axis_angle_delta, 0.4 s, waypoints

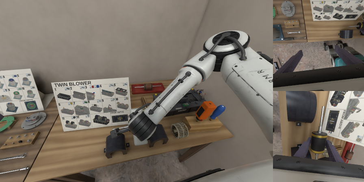R 387 -77 95, 46 -4 -88, 88 -7 47, 59. L 330 320 388, 0 0 -100, 0 -100 0, 128. Base. Camera 152 -21 561, 72 -19 -67, -25 -97 0

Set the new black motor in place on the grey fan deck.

right position: 0.0 0.1 8.2; rotation: -0.04 -1.00 -0.07 0.3; gripper: 4.9
left position: 0.0 0.0 0.0
base: 0.0 0.0 0.0
